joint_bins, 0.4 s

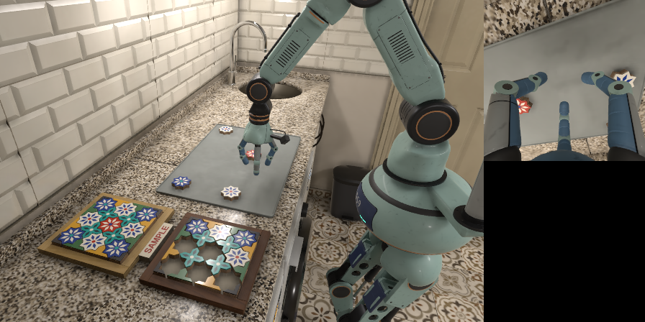R joints 11 26 116 1 34 -39, 425 -88 61, 0 0 -100, 89 45 -1, 62, tips 0 -39 147, 33 20 147, -34 19 147. Torso joints 316. Base. Camera 485 795 596, -1 -86 -51, -100 0 3

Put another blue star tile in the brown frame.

172 135 116 136 133 79 111 128 128 128 128 128 128 128 128 128 128 128 128 128
